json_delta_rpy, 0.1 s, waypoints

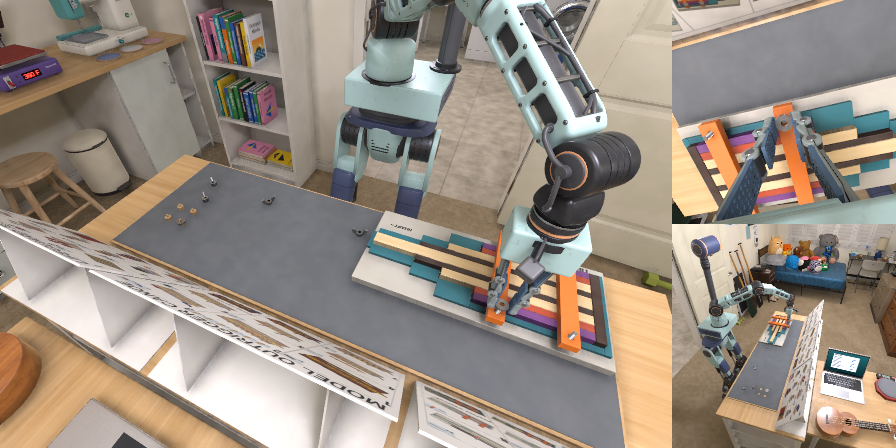R 541 402 109, 0 1 -100, 3 -100 -1, 22. Base. Camera 949 273 610, -64 -31 -71, -42 91 -1

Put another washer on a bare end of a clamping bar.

{"arm": {"position": {"x": 0.0, "y": 0.0, "z": -10.0}, "rotation": {"roll": -0.4, "pitch": 0.0, "yaw": -0.4}, "grip": 0.00}, "base": {"forward": 0.1, "left": -0.7, "turn_left": 0.0}}
